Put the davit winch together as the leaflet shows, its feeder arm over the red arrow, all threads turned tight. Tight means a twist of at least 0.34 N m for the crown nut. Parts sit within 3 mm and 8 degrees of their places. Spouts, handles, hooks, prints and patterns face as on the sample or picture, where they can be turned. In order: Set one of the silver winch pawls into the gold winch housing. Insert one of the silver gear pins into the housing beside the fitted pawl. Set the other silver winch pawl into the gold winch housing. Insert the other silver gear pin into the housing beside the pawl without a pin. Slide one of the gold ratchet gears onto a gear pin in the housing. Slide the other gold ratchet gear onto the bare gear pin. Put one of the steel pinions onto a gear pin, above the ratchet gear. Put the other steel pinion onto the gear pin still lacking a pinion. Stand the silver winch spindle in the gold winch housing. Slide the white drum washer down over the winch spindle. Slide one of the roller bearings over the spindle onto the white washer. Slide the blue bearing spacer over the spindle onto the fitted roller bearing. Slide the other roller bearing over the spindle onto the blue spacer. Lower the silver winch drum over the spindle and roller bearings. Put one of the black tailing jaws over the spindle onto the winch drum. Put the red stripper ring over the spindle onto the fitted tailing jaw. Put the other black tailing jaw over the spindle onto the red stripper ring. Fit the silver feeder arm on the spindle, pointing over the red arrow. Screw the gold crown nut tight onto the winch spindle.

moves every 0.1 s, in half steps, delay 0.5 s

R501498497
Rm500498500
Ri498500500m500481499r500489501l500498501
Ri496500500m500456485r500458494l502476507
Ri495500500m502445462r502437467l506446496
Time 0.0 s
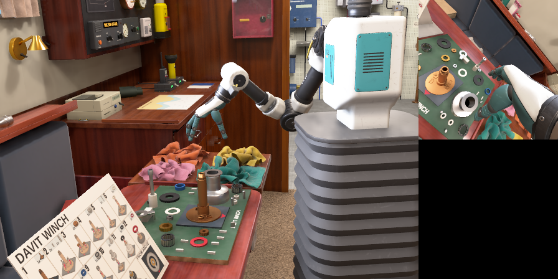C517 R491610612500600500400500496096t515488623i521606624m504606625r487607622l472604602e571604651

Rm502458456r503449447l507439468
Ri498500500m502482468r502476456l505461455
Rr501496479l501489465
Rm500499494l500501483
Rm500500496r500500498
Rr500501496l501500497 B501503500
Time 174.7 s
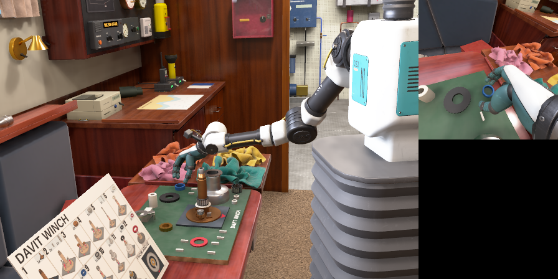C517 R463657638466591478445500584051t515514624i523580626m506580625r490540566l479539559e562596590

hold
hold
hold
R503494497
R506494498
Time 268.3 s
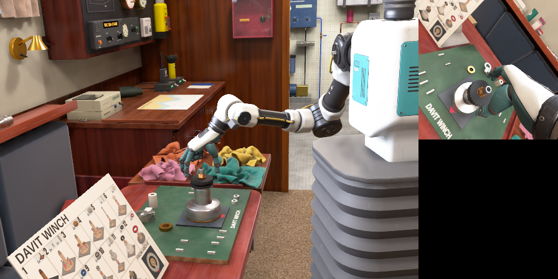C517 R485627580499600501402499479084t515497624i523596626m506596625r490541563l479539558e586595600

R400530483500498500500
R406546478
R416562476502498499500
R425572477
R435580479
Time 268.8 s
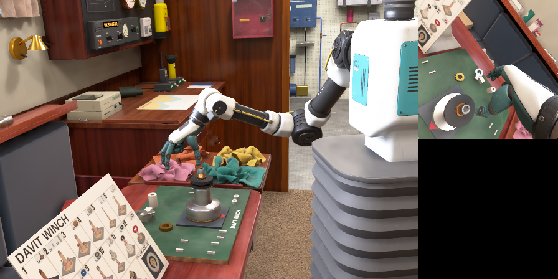C517 R463625582499600500402499479084t515497624i523596626m506596625r490540566l479539559e565601586

R447584483501500502500
R462578486
R474564489
R487546495
R497528497
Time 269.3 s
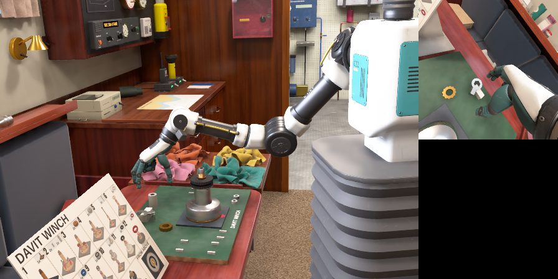C517 R443642577501600500403501477084t515497624i523596626m506596625r490540566l479539559e544599566

R502512499
hold
hold
hold
hold
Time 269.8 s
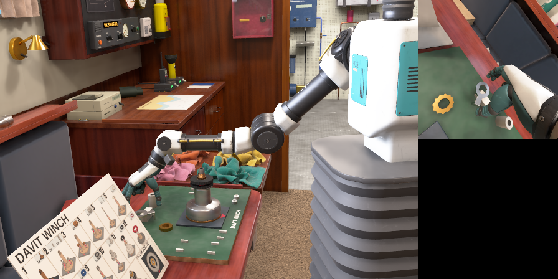C517 R437655575500600500403500477084t515497624i523596626m506596625r490540566l479539559e536594560

hold
R504496498
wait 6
R502504499
R502512499
R503518497499500498500
R501516497
R501508497500502500500
hold
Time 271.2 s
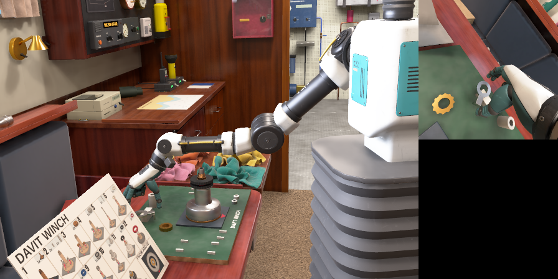C517 R438656575500600500403500478084t515497624i523596626m506596625r490540566l479539559e536594560

hold
hold
Rt500512500i500489500m500488500
hold
Rt500511500i500490500m500488500
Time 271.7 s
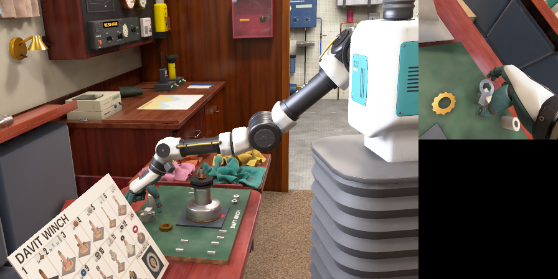C517 R437661575501600500402501478084t515497624i523596626m506596625r490540566l479539559e534593559

Rt500499500i500501500m500495500
Rt500503500i500499500m500499500
Rt500511500i500496500m500497499r500501498l500500498
Rt500519499i499492500m500494499r500500497
Rm500492499r500500497l501500497
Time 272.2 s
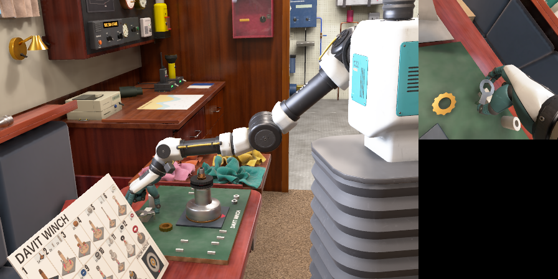C517 R438661575501600500402501478065t515506624i524587626m506585626r490540566l479539559e534593559

Rt501518499i499491500m500490499r500500497
Ri499490499m500490498r500500497l501501497
Rr500500497
Rr500500497l500500498
Ri499492500r500501497l500500498
R504494498
R504486498
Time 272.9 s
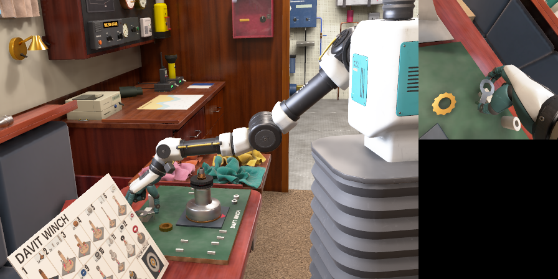C517 R438661575501600500402501478063t515508625i524586626m506585626r490540562l479539556e534593559

R504478500r499501498l500501499
R508470503
R516468508500504500500
R529456512500512500500r500501499l500501499
R541442511500518500500
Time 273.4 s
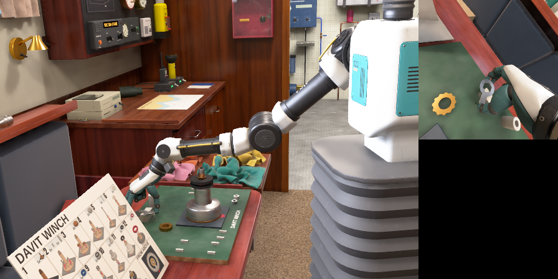C517 R438660575501600500402501478062t515508625i524586625m506584625r490541558l479540553e535593559

R553428502500522500500
R560424494500524500500
R567420483498526501500
R571424477498526501500
R576426475500524500500
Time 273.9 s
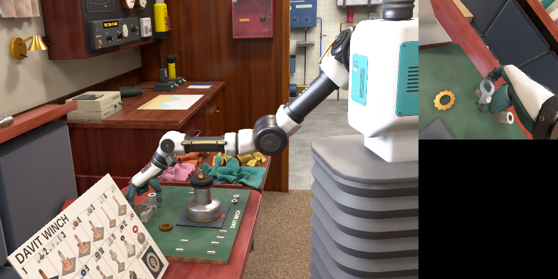C517 R443651578500600500401500485062t515508625i524586625m506584625r490542556l478541551e543599563

R581430475500522500500
R587438481499518498500
R594448491499514498500
R595462510499512498500
R588474524500510500500
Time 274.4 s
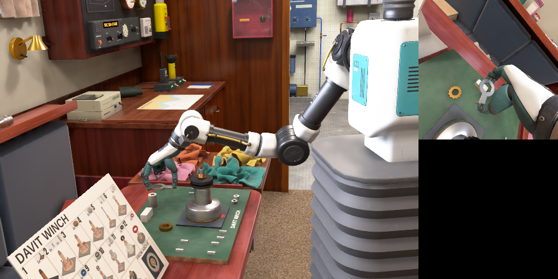C517 R459633574499600500400499507062t515508625i524586625m506584625r490542556l478542551e560608566

R571486531
R551496529499502498500
R529504518
R513506505
R504502498
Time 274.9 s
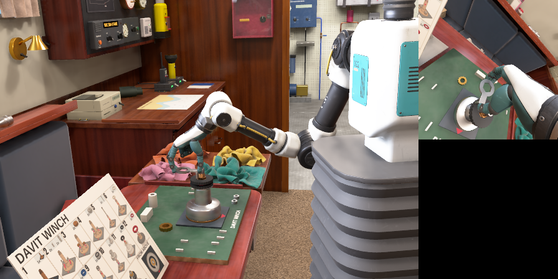C517 R479622574499600500402499519062t515508625i524586625m506584625r490542556l478542551e577610576

hold
hold
hold
hold
R497498499
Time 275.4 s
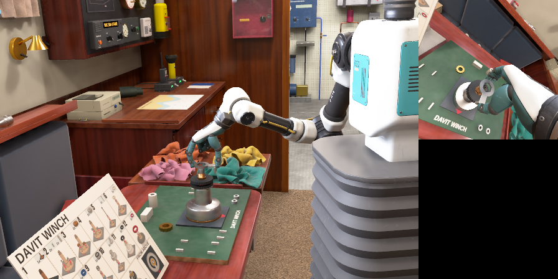C517 R489623579500600499402500521062t515508625i524586625m506584625r490542556l478542551e587604588

R497498497
hold
hold
hold
hold
Rt500518498m501492499r500501500
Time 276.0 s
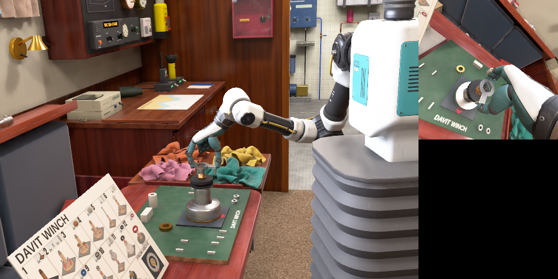C517 R489623579500600499402500521062t515508625i524586625m506584625r490542556l478542551e586604588

hold
hold
hold
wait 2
R501502497501502502500
R501508497500502506500
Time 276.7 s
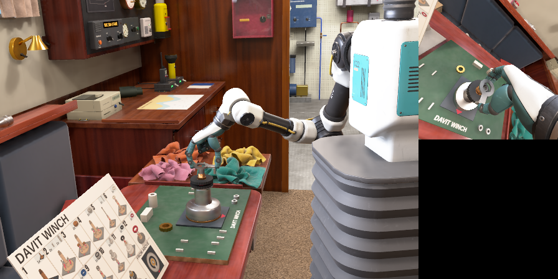C517 R489623579500600499402500521062t515508624i524586625m506585625r490543556l478542551e586604588

R503516497501502508500
R503520497502502510500
R503522497
R501520497502500506500
R501516497502500504500
R501514497
R501508497501500502500
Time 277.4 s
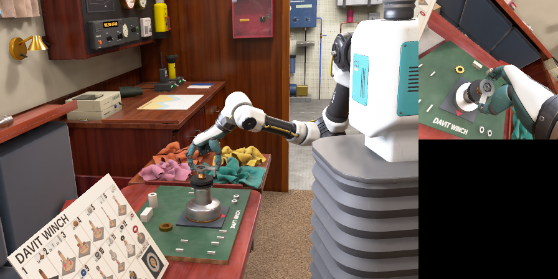C517 R489626579495600500403495522062t515508624i524586625m506585625r490543556l478542551e590606586

R501504497
R501502497t502518499i498491500
R499500498
hold
R497498497
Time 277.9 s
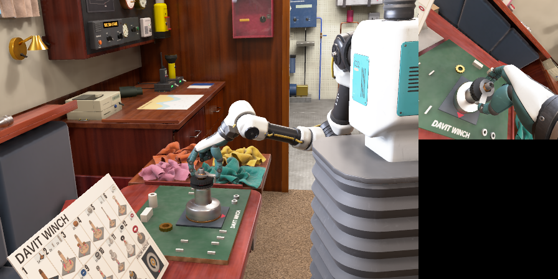C517 R489631579492600501403492522062t515508624i524586625m506585625r490543556l478542551e593607583

R497498497
R497498497
R497496497499500498500
R499498498498500496500
R499498498498500494500
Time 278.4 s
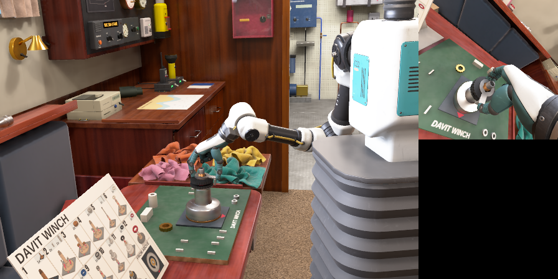C517 R489632579492600501403492522063t516508624i523586626m506584625r490543556l478542551e593608583

hold
R499500498500500496500
hold
Rt500518499
hold
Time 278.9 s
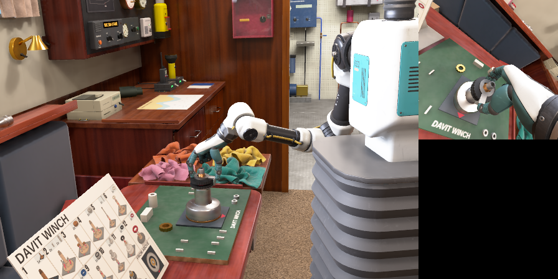C517 R488632579494600500403494522063t516508624i523586626m506584625r490543556l478542551e592608583

hold
R501500497500498500500t500509500i499496500m500496500
R501500497500496500500t501500500i500500501m500500501
Rt500498500i500502500m500502500
Rt500496500i500504500m500504500
Rt500493500i500509500m500510500r500499502l500499501
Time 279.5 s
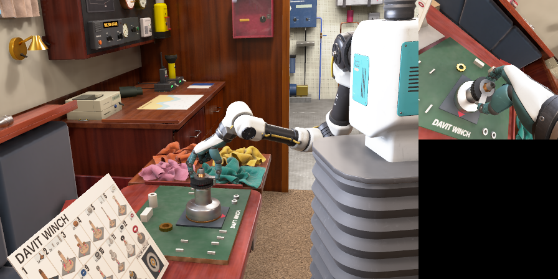C517 R488632579495600500403495522063t516508625i523586626m506584625r490543556l478542551e591608582

R499498498499500498500t499493500i500508500m501511500r500498504l500499504
R499490498499502498500t499496500i500503500m501511500r500499503l500499503
R499480498i500499499m501507500r500499506l501499505
R498470496500502500500m500501500l500500503
R500468494500502500500m500497500r500499505l500500503
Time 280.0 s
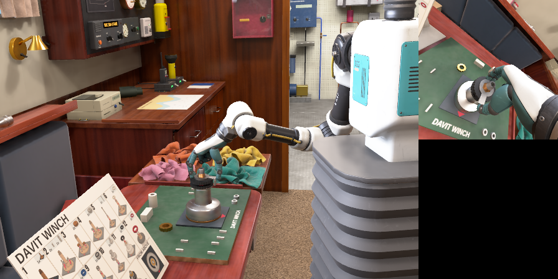C517 R489632579495600500402495520072t516503625i523591626m506588625r490543556l478541551e592608583

R493478483r500500502l500500502
R481492471m500497500r500500502
R466518460
R451538455502498499500l501500501
R440560456501496497500
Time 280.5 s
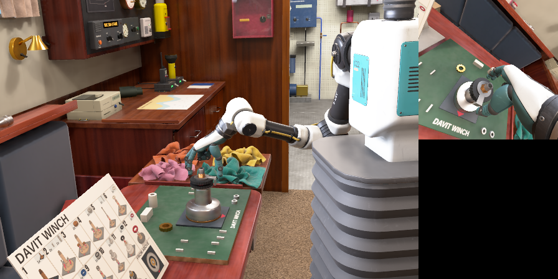C517 R489628579495600500403496522082t515499625i523594625m507597625r490541564l478540557e590607585

R433570459501494497500l501499501
R429578465501494497500
R428578467501494497500
R430574473501494497500
R437568479499494498500
